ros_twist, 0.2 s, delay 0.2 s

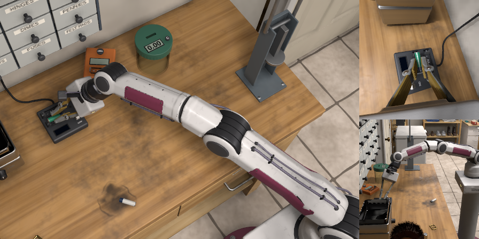R 744 468 59, 33 53 -78, 94 -6 35, 12. Camera 73 590 1319, 33 -30 -89, -56 -83 8

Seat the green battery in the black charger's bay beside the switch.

twist: {linear: {x: 0.000, y: 0.000, z: 0.000}, angular: {x: 0.00, y: 0.00, z: 0.00}}
gripper: {position: 0.008}
